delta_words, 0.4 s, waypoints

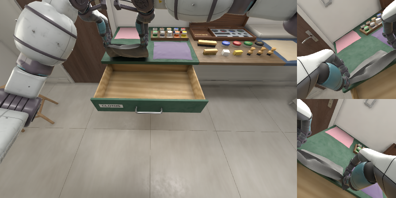R -29 284 608, 0 100 0, 3 0 100, 0, tips 23 60 151, 29 77 153, 5 68 154. L -230 283 612, 0 100 0, -1 0 -100, 0, tips 23 -62 150, 31 -79 153, 6 -75 153. Base. Camera 1224, 0 79 62, 100 0 0

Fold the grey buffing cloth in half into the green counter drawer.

R right 1 up 14 near 60 tipnear 1t504529484i500482494m501489495 L right 1 up 14 near 59 tipnear 1t503473485i499519494m500508497 B500500500
